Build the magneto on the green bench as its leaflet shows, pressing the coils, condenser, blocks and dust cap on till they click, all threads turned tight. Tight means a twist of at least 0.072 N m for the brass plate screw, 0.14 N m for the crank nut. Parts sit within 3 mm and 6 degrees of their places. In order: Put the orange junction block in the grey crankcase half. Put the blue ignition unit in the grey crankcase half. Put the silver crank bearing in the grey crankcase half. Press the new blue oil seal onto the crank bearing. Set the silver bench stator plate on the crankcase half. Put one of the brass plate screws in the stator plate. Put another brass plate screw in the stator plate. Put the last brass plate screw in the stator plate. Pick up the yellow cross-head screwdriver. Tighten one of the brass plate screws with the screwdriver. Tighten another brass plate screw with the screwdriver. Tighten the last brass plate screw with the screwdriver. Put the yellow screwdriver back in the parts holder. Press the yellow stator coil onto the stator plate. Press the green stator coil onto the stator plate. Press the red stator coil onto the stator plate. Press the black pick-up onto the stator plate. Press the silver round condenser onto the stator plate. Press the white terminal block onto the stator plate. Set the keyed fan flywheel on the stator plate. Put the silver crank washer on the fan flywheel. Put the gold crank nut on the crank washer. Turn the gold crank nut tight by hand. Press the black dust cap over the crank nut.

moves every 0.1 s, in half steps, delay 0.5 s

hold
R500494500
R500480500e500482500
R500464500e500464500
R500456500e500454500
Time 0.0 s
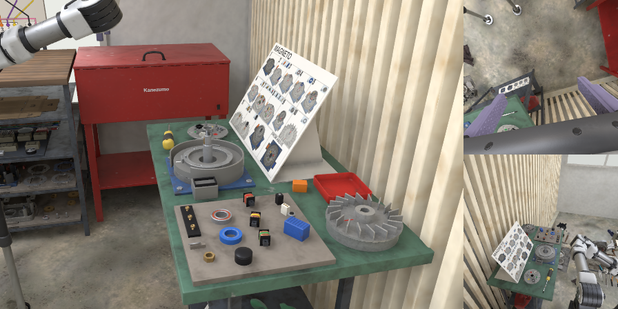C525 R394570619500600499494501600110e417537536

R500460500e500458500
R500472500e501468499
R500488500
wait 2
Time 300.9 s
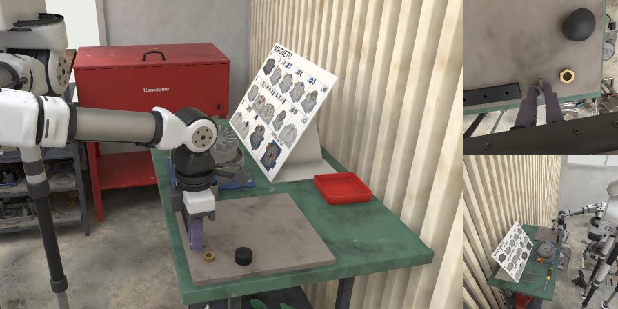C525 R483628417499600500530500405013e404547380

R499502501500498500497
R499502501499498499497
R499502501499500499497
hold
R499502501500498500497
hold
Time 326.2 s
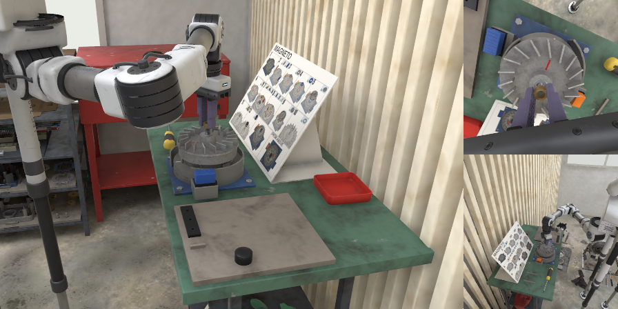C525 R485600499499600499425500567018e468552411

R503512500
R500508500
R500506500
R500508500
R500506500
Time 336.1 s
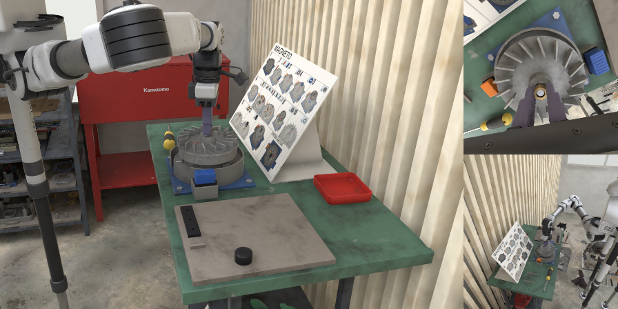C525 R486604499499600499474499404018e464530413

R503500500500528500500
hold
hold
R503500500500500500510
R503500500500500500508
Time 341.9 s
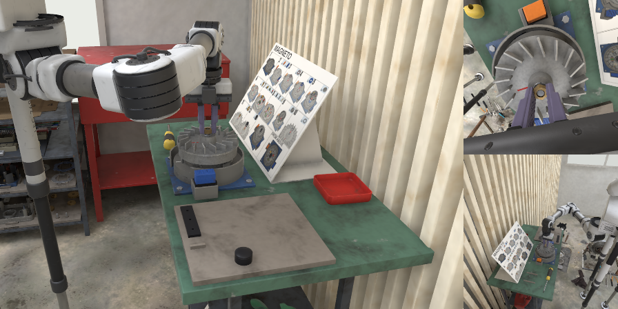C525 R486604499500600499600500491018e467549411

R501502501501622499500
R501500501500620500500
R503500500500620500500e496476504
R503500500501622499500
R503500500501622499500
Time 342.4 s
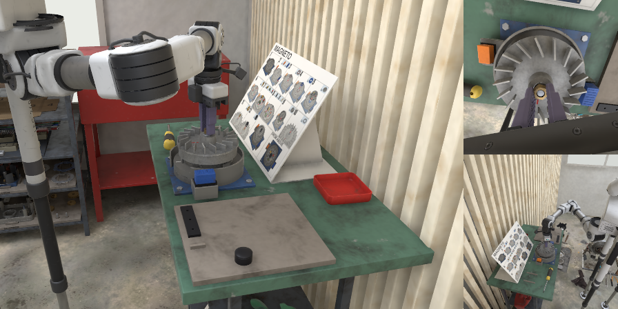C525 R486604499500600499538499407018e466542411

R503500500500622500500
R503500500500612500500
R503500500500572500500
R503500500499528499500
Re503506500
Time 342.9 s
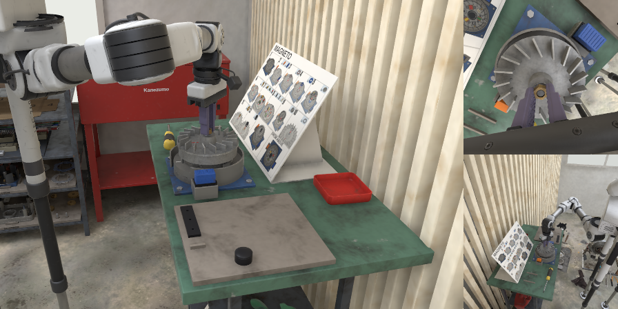C525 R486604499499600499435499424018e464534412

R503500500500500500500
hold
R501500499500500500510
R501500499500498500508
hold
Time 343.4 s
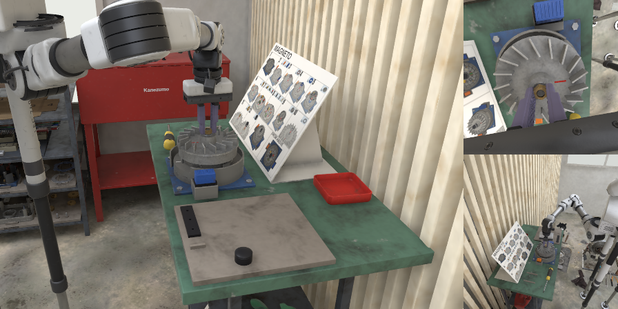C525 R486604499499600499405499468018e464530413

hold
R500500500500492500500
R500500500500452500500
R500500500500408500500
R501500501500384500500
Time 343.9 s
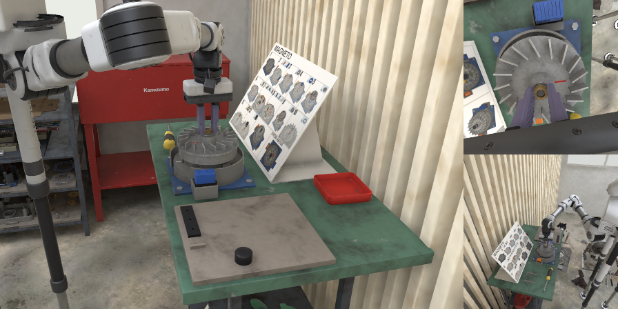C525 R486604499499600499405499468028e464530413

R500500500500380500500
R499500501500378500500
R500500500500378500500
R500502500500378500500
R500502500500380500500e506534495
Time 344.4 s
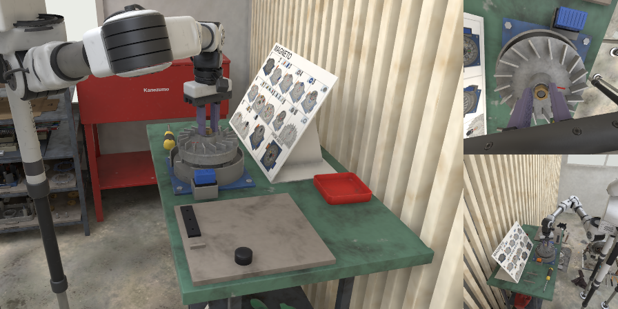C525 R486604499499600499435499424026e465534412

R500500500501380499500
R500500500500380500500
R500500500500378500500
R500500500500378500500
R500500500500380500500
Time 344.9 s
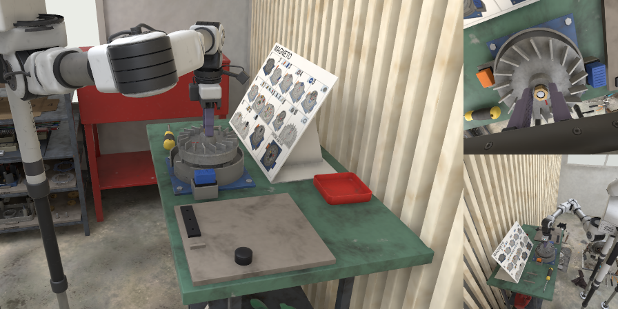C525 R486604499499600499538499408026e466542411

R500500500500380500500e504530499
R500500500500378500500
R500500500500378500500
R500500500500380500500
R500500500500380500500
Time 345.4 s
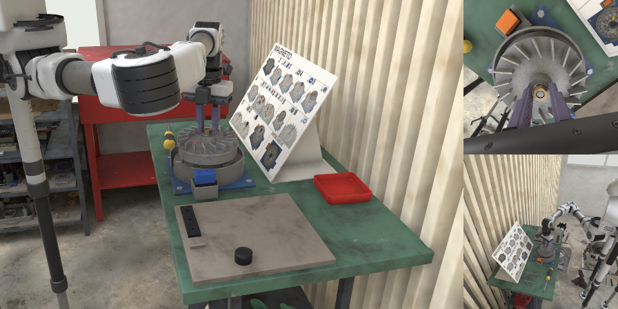C525 R486604499500600499600500491026e467548411

R500500500500378500500
R500500500500378500500
R500500500500380500500
R500500500500380500500e504522504
R500500500499378499500
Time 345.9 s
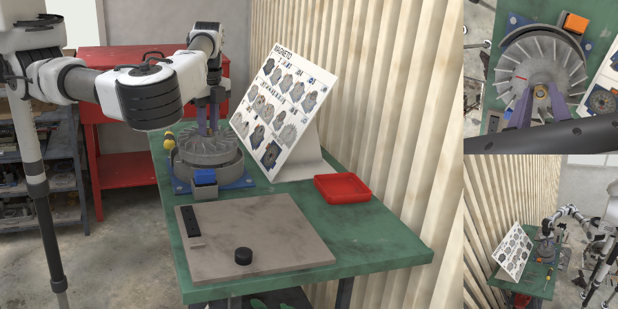C525 R486604499500600500554501584026e468554411

R500500500499386499500
R500500500500428500500
R500500500500472500474
hold
hold
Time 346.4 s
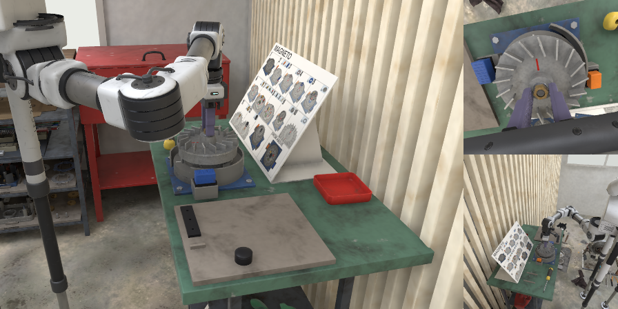C525 R486604499500600499450500587026e469559411

hold
hold
hold
hold
hold
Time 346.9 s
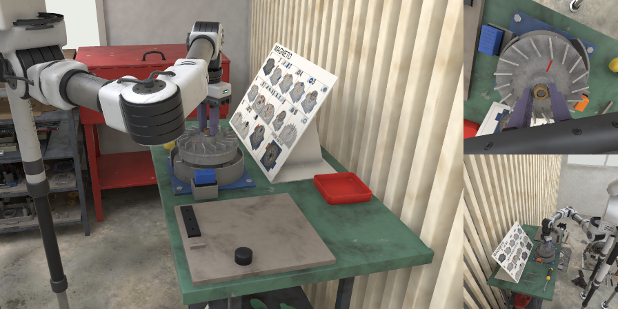C525 R486604499500600499425501566026e469559411

R500500500500548500500
R500500500500596500500
R500500500500620500500
R500500500500620500500
R500500500500620500500e499490499
R500500500500622500500
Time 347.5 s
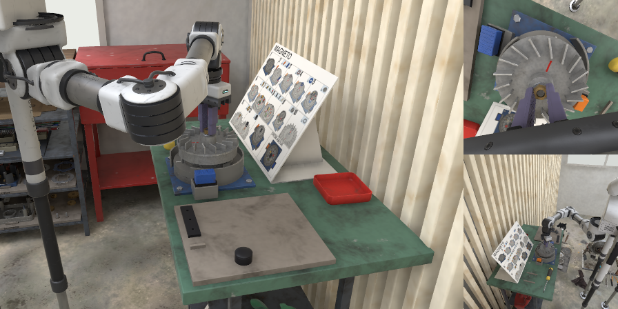C525 R486604499500600499434501575018e469559411

R500500500501622499500
R500500500501622499500
R500500500501620499500
R500500500501620499500
R501500501501622499500
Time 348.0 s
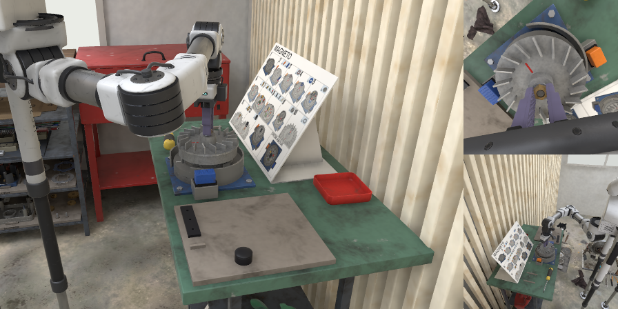C525 R486604499500600499535501594018e468555411

R501500501501622499500e497486500
R501500501501622499500
R501500501501620499500
R501500501501620499500
R501500501501622499500
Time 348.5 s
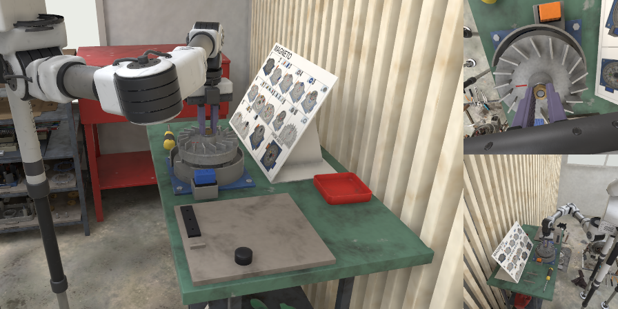C525 R486604499500600499599501512018e467549411

R501500501500622500500
R501500501500620500500e497478503
R503500500500620500500
R503500500500622500500
R503500500500622500500
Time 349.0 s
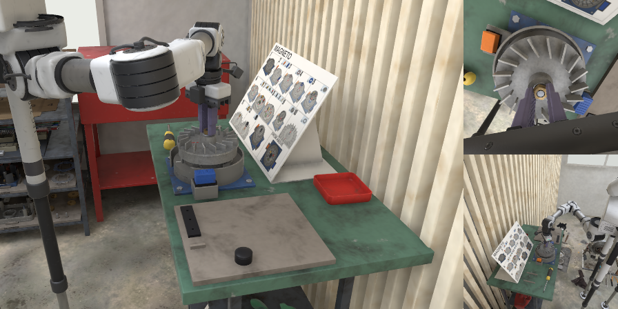C525 R486605499499600499557500418018e466544411

R503500500500622500500e494472505
R503500500500622500500
R503500500500612500500
R503500500500572500500
hold
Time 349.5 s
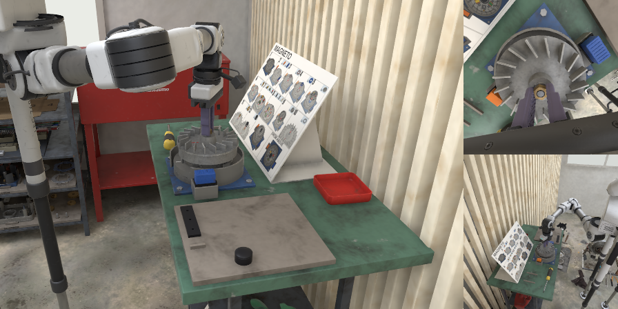C525 R486605499499600499453499412018e465537411

R503500500499506499500
hold
hold
R501500499500498500510
R501500499500498500508
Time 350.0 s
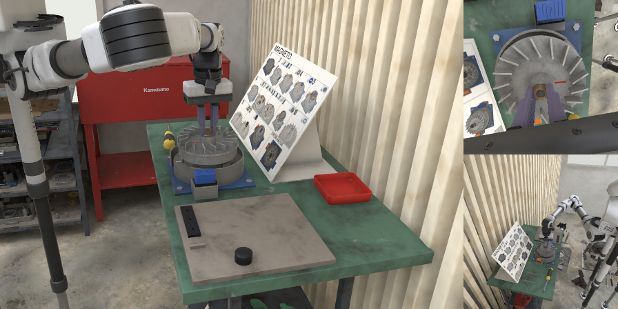C525 R486605499499600500405499468018e464531413

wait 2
R500500500499492499500
R500500500500452500500
R500500500500410500500e507532493
R500500500500390500500
R500500500500384500500
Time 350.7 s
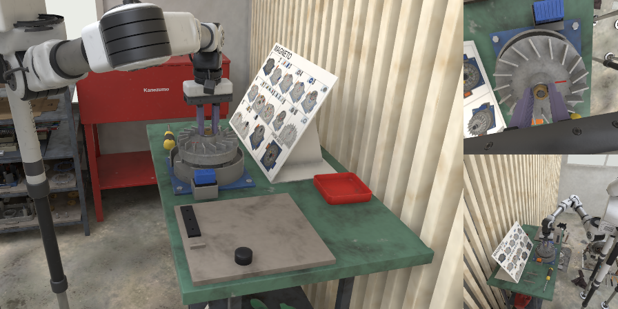C525 R486605499499600500405499469028e464531413

R499500501500384500500
R499500501500384500500
R500502500499384499500
R501502499499384499500e506530497
R500500500500384500500
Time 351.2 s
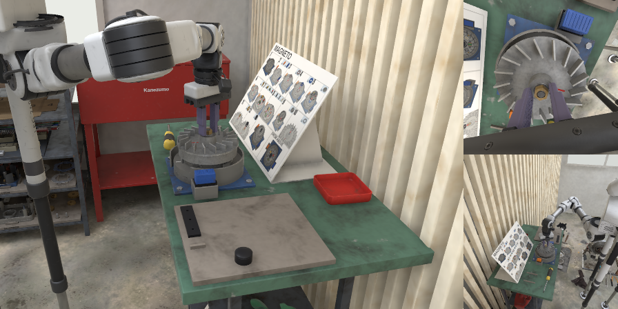C525 R486605499500600499442499419026e465537411

R500500500500384500500
R500500500500384500500
R500500500500384500500
R500500500500384500500e504524502
R500500500500384500500
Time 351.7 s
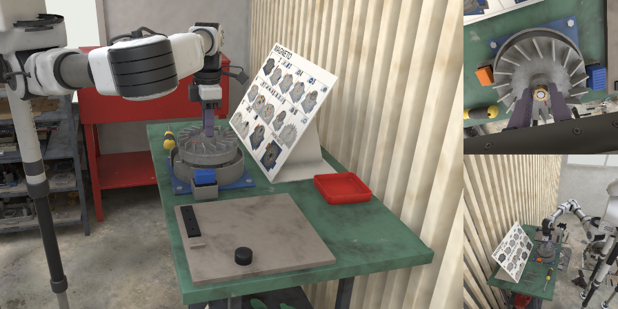C525 R486605499500600499542499409026e467544411

R500500500500384500500
R500500500500384500500
R500500500500384500500
R500500500499384499500e504524502
R500500500499384499500
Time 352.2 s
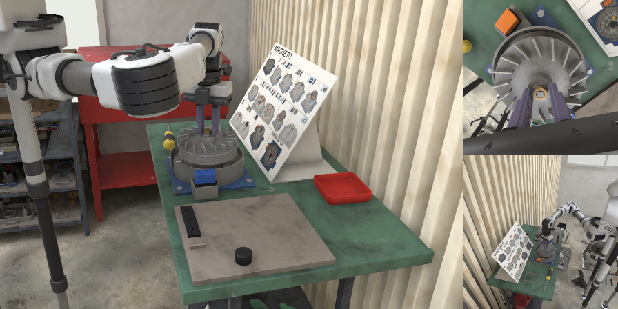C525 R486605499500600500600500490026e467550410

R500500500500390500500
R500500500499430501500
R500500500500472500474
R500500500500496500500
hold
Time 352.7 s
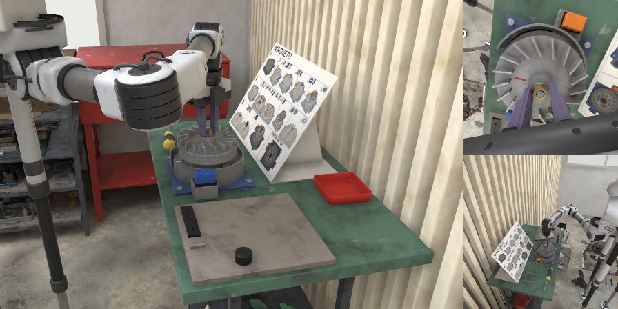C525 R486605499500600499558500581026e468555411

hold
hold
hold
R500500500500548500500
R500500500500596500500
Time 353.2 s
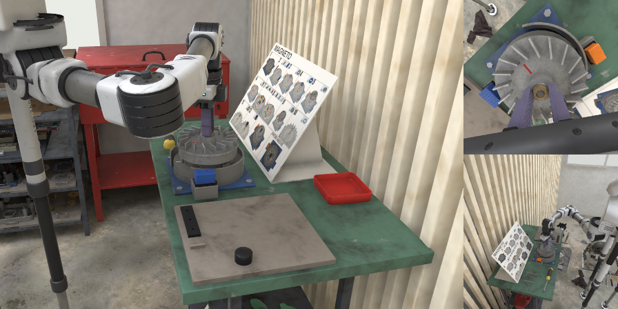C525 R486605499500600499520501598018e468556411

R500500500500620500500
R500500500500622500500
R500500500500622500500e499484501
R500500500500620500500
R501500501500620500500
R501500501500622500500
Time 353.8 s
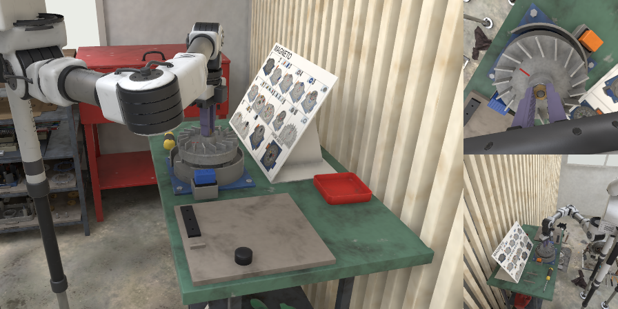C525 R486605499500600499560501580018e468553411

R501500501500622500500
R501500501500622500500e497482500
R501500501501622499500
R501500501501622499500
R501500501501620499500
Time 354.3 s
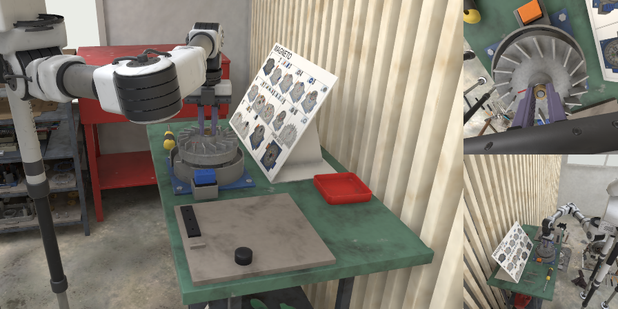C525 R486605499500600499599500484018e467548411

R501500501501620499500
R503500500500622500500
R503500500500622500500e496478501
R503500500501622499500
R503500500501612499500
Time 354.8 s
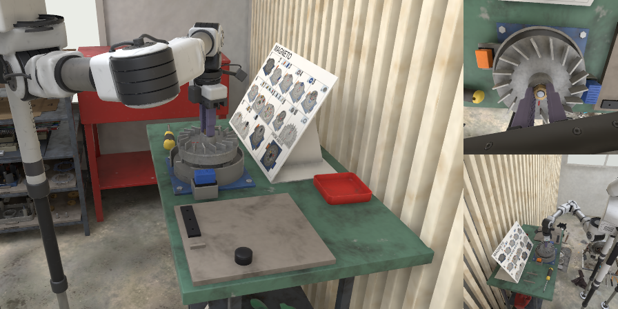C525 R486605499500600499531499405018e466542411

R503500500500572500500
R503500500500530500500
hold
hold
R501500501500502500510
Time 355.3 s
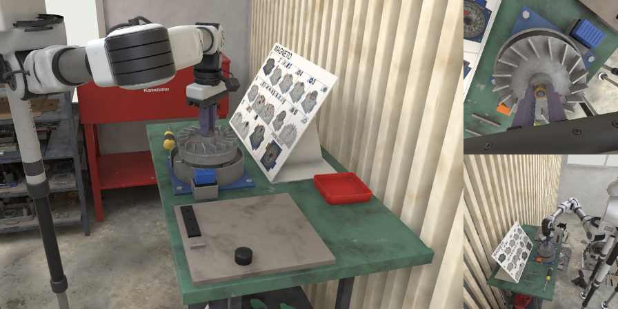C525 R486605499500600499430499428018e465535412

R501500501500502500508
hold
hold
hold
hold
hold
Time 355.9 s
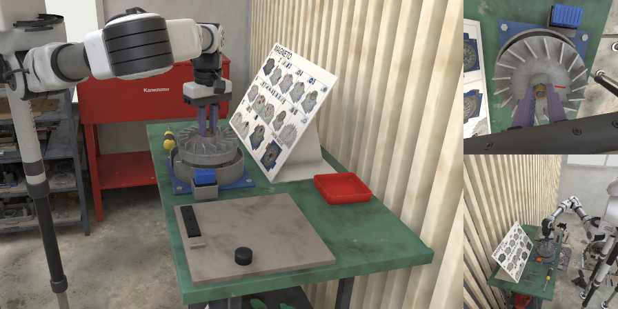C525 R486605499499600499417499445018e465534412

hold
R499488499
R500476494500498500515
R505462476500488500500
R510456452500476500500
R516466423500468500500
R519486406501464499500
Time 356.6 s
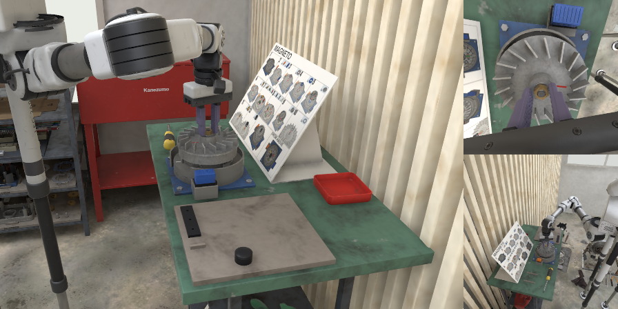C525 R486605499499600499416499446026e464533412

R522502398500462500500e433534436
R521510396499460499500e434540444
R520516397499460499500
R520520397499460499500
R521522399499460501500
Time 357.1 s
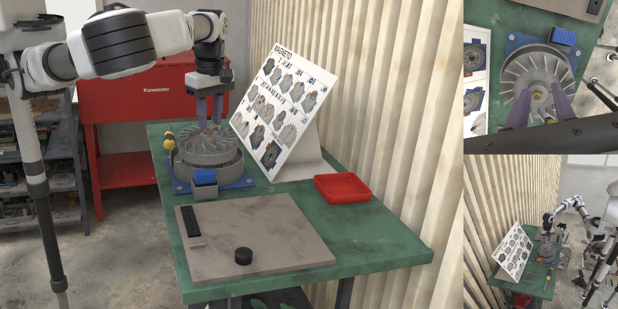C525 R488596487499600500427499431041e453534401

R521524399499460501500
R520526400499460499500
R520530400499460499500
R521532402499460499500
R519534403500460500500
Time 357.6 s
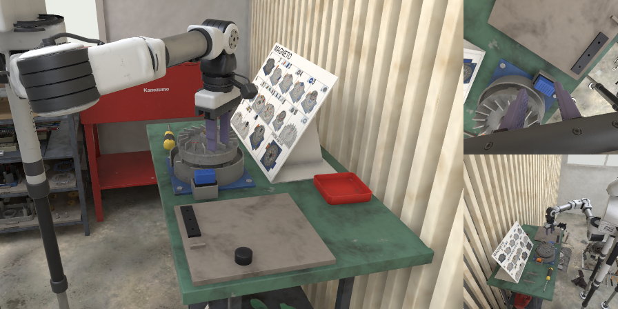C525 R494600460500600500456500410041e437543389

R519536403500460500500
R519538403497460500500
R519542409497462500500
R516544417499464499500e485534495
R512542437500470500500e487532495
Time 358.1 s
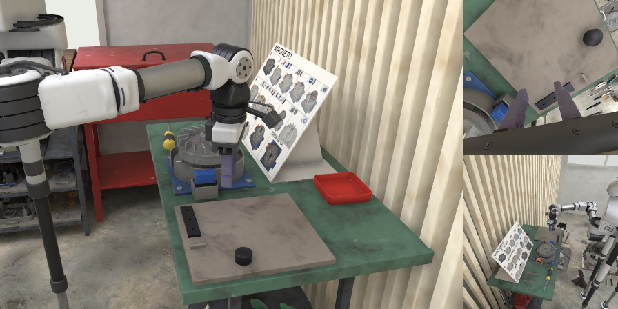C525 R500607434500600500490500400041e424551383

R507536461500478500500
R505520482
hold
hold
hold
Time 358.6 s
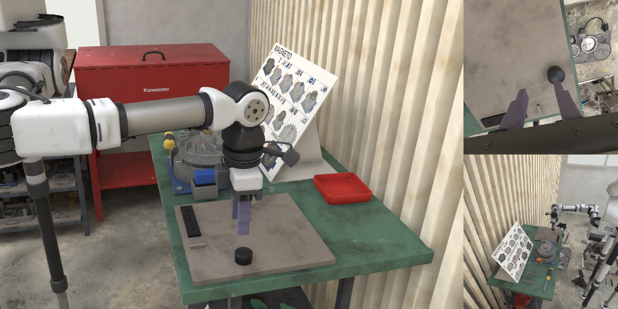C525 R505618411500600500524500403041e419558381

R500500500
R500504500
R500518500
R501532501
R501532501
R501522501
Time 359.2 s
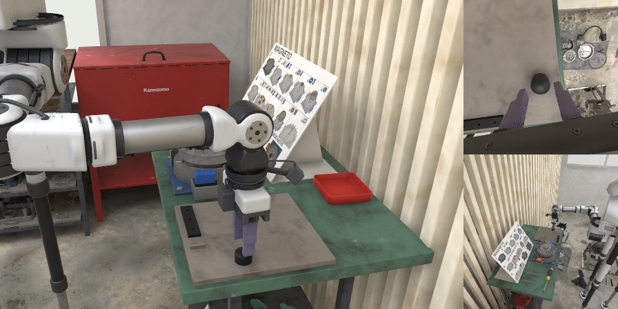C525 R506621408500600500531500405041e419560381

hold
R499504501
hold
R500500500500500500460
hold
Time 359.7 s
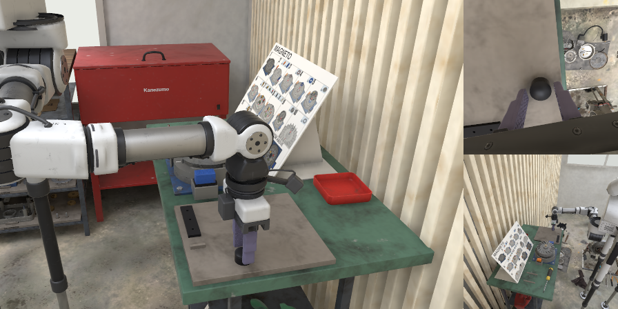C525 R506627408500600500531500405041e420562382

hold
hold
hold
hold
hold
hold
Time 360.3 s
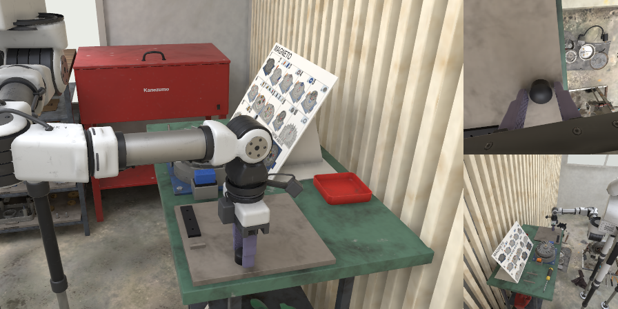C525 R506628408500600500531500405039e420563382

R500486500
R500470503
R496452517
R493438537
R486436562
R483442581
R481452591
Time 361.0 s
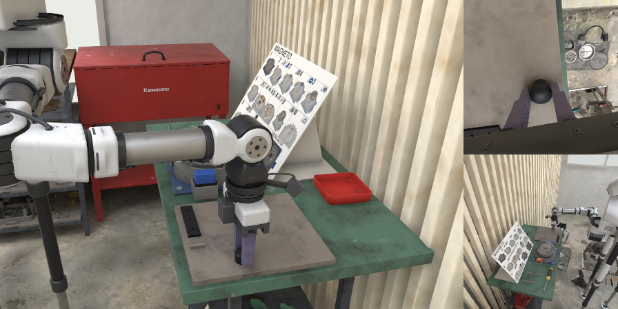C525 R506626408500600500531500405032e420561381

R481458594
R479462598
R480466600
R480470600
R479474601e553488522
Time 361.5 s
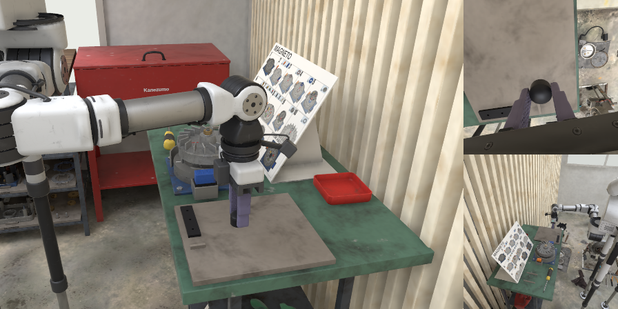C525 R502611422500600499531500405032e422553382

R479474601
R479478604
R479480604
R479482604
R479484604
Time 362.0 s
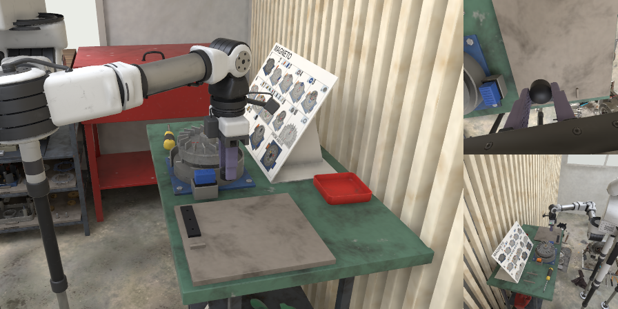C525 R497602447500600499530499405032e433547386

R478488602
R478494600
R482500593
R486510573
R490516548
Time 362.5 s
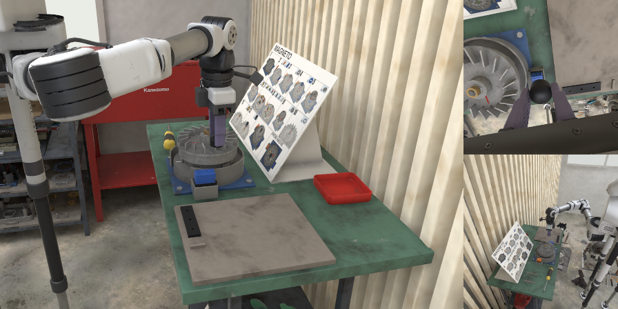C525 R491596474500600499530499405032e450541397

R496512522501500501500
hold
R500500500
hold
R500502500
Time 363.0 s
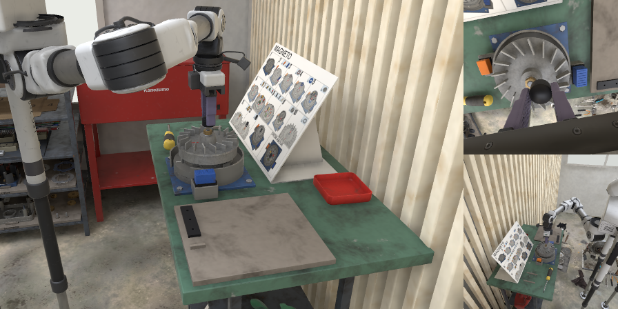C525 R486597497500600499530499405032e464537410

R500506500
R500512500
R500512500
R500512500
R500510500
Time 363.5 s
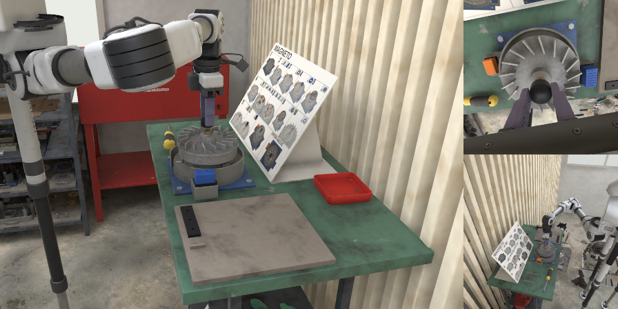C525 R485598499499600499531500405032e465538411

R500510500
R500514500
R500516500
R500514500
R500510500
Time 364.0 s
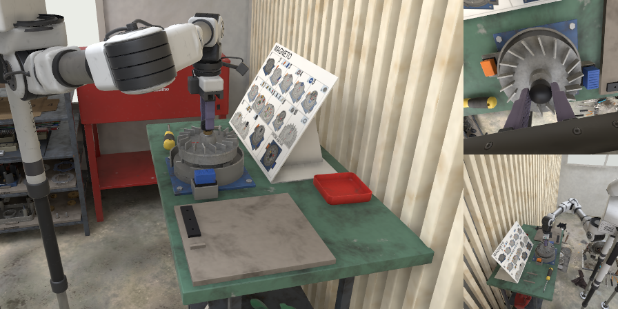C525 R485600499499600499531500405032e465539411

hold
hold
R500512500
R500518500
R500524500e504518499
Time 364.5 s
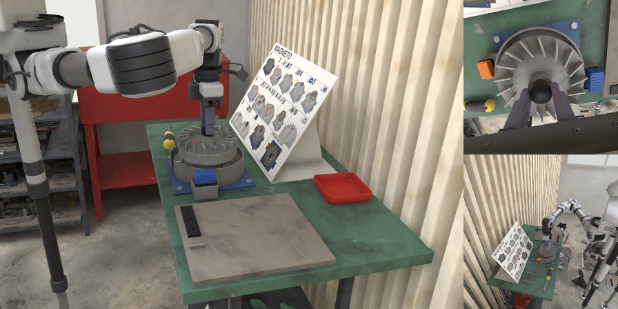C525 R486603499499600500531500405032e466540411

R500530500
R499530499
R499528499
R499520499
R499512499
